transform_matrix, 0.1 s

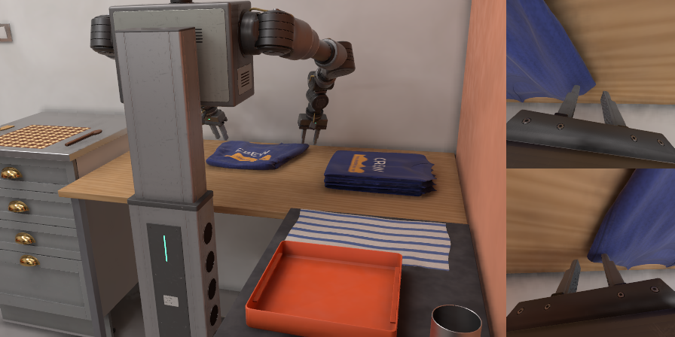R 688 -223 46, 31 22 -92, -40 91 9, 40. L 685 164 44, 31 -21 -93, 40 91 -7, 40. Base. Camera -1279 -640 628, 89 30 -33, 31 -95 -4
right matrix: -0.861 -0.404 0.310 0.688 -0.347 0.911 0.224 -0.223 -0.373 0.085 -0.924 0.046; gripper: 0.040
left matrix: -0.861 0.400 0.315 0.685 0.349 0.914 -0.206 0.164 -0.370 -0.068 -0.926 0.044; gripper: 0.040
base: 0.000 0.000 0.000

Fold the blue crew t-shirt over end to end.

right matrix: -0.860 -0.404 0.310 0.688 -0.347 0.911 0.224 -0.223 -0.373 0.085 -0.924 0.035
left matrix: -0.861 0.400 0.315 0.686 0.349 0.914 -0.206 0.164 -0.370 -0.068 -0.927 0.033
